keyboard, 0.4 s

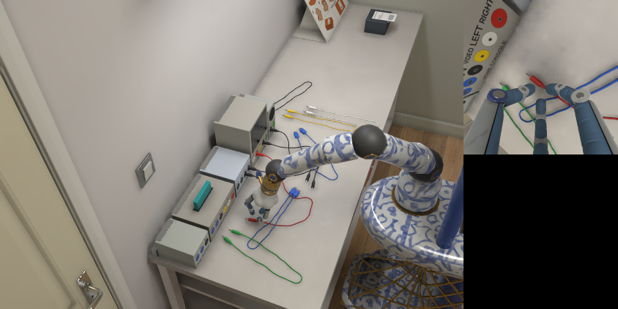R -16 1419 1100, -28 96 7, 93 28 -24, 21, tips 0 -19 146, 16 9 146, -16 9 146. Base. Camera 2287, -6 71 70, 100 8 0

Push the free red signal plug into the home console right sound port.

> a12 f26 w1 e3 l1
